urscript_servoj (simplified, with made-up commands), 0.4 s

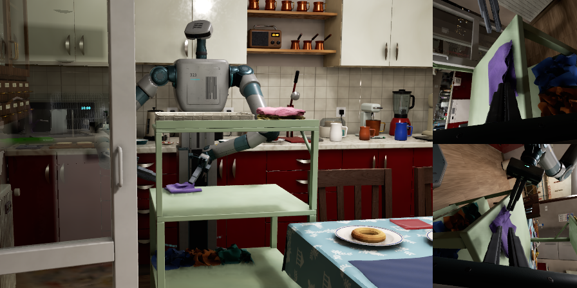R joints -1 45 -14 86 -62 70 -168, 461 -284 853, 16 93 -34, 40 25 88, 13. L joints 52 10 -125 108 -27 -77 39, 456 -121 826, 74 -50 -45, -57 -10 -82, 2. Torso joints 839. Base. Camera 2793 -467 1301, -97 20 -12, 20 98 1
right: servoj([-0.0198, 0.7898, -0.2448, 1.4992, -1.0745, 1.2134, -2.9289])
right: rq_move(228)
left: servoj([0.9140, 0.1792, -2.1782, 1.8820, -0.4786, -1.3464, 0.6840])
left: rq_move(250)
set_torso([0.839])
set_base([0.000, 0.000, 0.0000])

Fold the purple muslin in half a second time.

right: servoj([-0.0204, 0.7903, -0.2437, 1.4994, -1.0729, 1.2147, -2.9289])
left: servoj([0.9081, 0.1776, -2.1795, 1.8738, -0.4837, -1.3440, 0.6866])
left: rq_move(255)
set_base([0.000, 0.000, 0.0003])
